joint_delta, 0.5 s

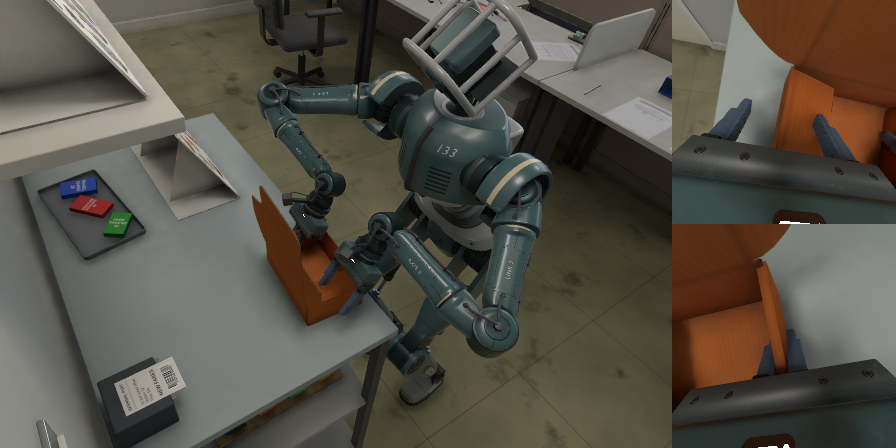R joints 87 37 -109 128 45 -82 104, 418 -122 23, 51 -5 -86, -9 -100 0, 9. L joints 64 38 -72 129 41 -96 75, 436 103 79, 54 -5 -84, -8 -100 0, 85. Torso joints 324. Base. Camera 877 647 983, -44 -57 -70, -82 56 7

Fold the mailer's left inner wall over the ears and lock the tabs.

R494496493501474498512499 L477507467479466543502473 B500500500
